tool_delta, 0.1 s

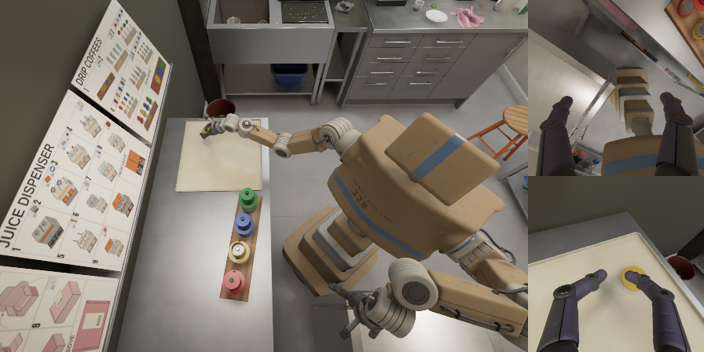R -316 1059 825, -70 64 31, 41 0 91, 26, tips 0 -22 146, 0 21 147. L 240 776 -7, 0 100 0, -62 0 79, 126, tips 0 75 146, 0 -74 147. Base. Camera 1134, 0 89 46, 100 0 0

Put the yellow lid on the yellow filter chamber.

R501528516495500503501t500500500i500499500 L500500500 B500500500
